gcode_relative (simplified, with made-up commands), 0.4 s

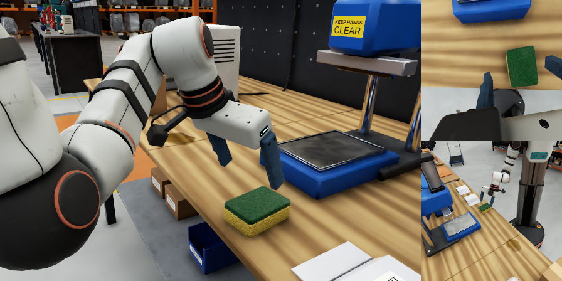R 411 -323 945, 35 -21 -91, -51 -86 0, 96. Camera -71 -432 1175, 89 26 -37, 28 -96 1

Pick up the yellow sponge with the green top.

G91 G1 X-8.6 Y-25.0 Z-1.1 A-2.6 B-5.2 C-4.4 S96.0
